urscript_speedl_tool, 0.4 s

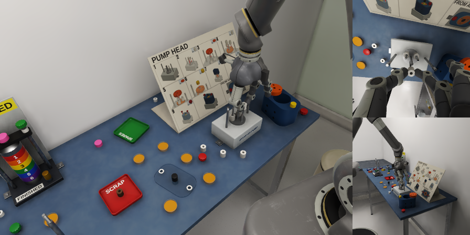R 189 552 656, 4 100 3, 72 -5 69, 13, tips 0 -19 175, 30 95 176, 0 17 177, -30 95 176. Base. Camera 703, -5 68 74, 100 7 0

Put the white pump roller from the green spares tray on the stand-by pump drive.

speedl(in_tool([0.001, -0.004, 0.024, 0.00, 0.00, 0.00]), a=5)
rq_move(255)
set_thumb([0.000, 0.000, 0.000])
set_index([0.000, 0.000, 0.000])
set_middle([0.000, 0.000, 0.000])
set_ring([0.000, 0.000, 0.000])
set_base([0.000, 0.000, 0.000])
